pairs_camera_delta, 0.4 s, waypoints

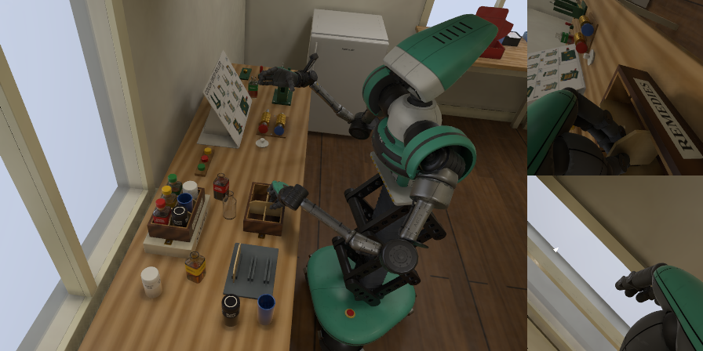R 52 -341 1425, -20 55 -81, -91 -42 -6, 96, tips 15 -12 123, 21 106 124, 4 106 125, -13 107 122, -28 104 102. L 33 103 1379, -50 53 68, -21 69 -69, 0, tips 15 -39 124, 24 -53 126, 6 -53 126, -10 -43 56, -22 -42 51. Base. Camera 1061, 5 -75 -66

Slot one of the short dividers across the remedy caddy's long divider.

R: position x=+0 y=+0 z=+0 | L: position x=-1 y=+14 z=+12 rotation rx=+0.1 ry=-0.3 rz=+0.4 thumb thumb_x=+2 thumb_y=-13 thumb_z=-4 index index_x=-2 index_y=+6 index_z=-2 middle middle_x=-1 middle_y=+7 middle_z=-4 ring ring_x=+0 ring_y=+0 ring_z=+0 little little_x=+0 little_y=+0 little_z=+0
